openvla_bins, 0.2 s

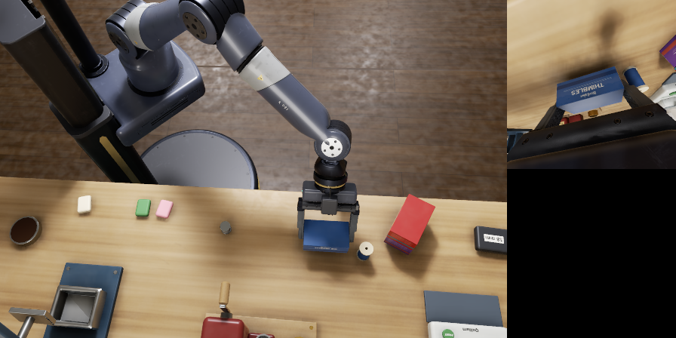R 161 144 914, 1 90 43, 99 5 -13, 99. Camera 934, -8 -46 -88

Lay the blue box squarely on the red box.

133 114 104 127 121 114 220
